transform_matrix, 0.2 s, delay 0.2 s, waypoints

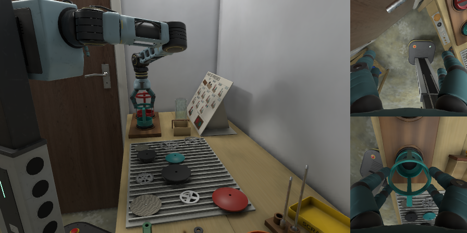R 441 -159 905, -1 -1 -100, 52 -85 0, 64, tips 19 -38 131, 19 42 131, -19 43 131, -19 -39 131. L 403 217 1149, 0 0 -100, 0 -100 0, 112, tips 19 66 131, 19 -66 131, -19 -66 131, -19 66 131. Base. Camera -480 -759 1201, 86 40 -32, 42 -91 -1
right matrix: 0.853 0.522 -0.006 0.441 0.522 -0.853 -0.009 -0.159 -0.009 0.005 -1.000 0.905; gripper: 0.064; thumb: 0.019 -0.038 0.131; index: 0.019 0.042 0.131; middle: -0.019 0.043 0.131; ring: -0.019 -0.039 0.131
left matrix: 1.000 0.000 -0.003 0.403 0.000 -1.000 0.000 0.217 -0.003 0.000 -1.000 1.149; gripper: 0.112; thumb: 0.019 0.066 0.131; index: 0.019 -0.066 0.131; middle: -0.019 -0.066 0.131; ring: -0.019 0.066 0.131
base: 0.000 0.000 0.000

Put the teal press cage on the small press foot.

right matrix: 0.853 0.522 -0.004 0.441 0.522 -0.853 0.000 -0.160 -0.004 -0.002 -1.000 0.897; gripper: 0.050; thumb: 0.018 -0.022 0.128; index: 0.020 0.016 0.127; middle: -0.018 0.015 0.127; ring: -0.018 -0.013 0.126
base: 0.001 0.000 0.000
